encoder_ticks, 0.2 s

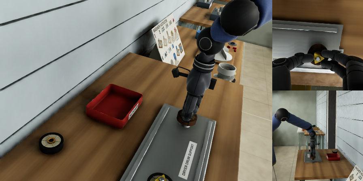R joints 132 17 -120 107 -62 33 -107, 699 1 53, 0 0 -100, 26 -97 0, 19, tips 0 -23 158, 15 20 160, -15 19 159. Torso joints 451. Camera 501 644 536, 46 -70 -54, -79 -61 13
3546,2239,678,3271,1340,2421,830,19,0,-23,158,15,20,160,-15,19,159,451

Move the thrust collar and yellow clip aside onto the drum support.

3546,2239,678,3271,1340,2421,831,4,0,-20,157,15,17,159,-15,17,159,451
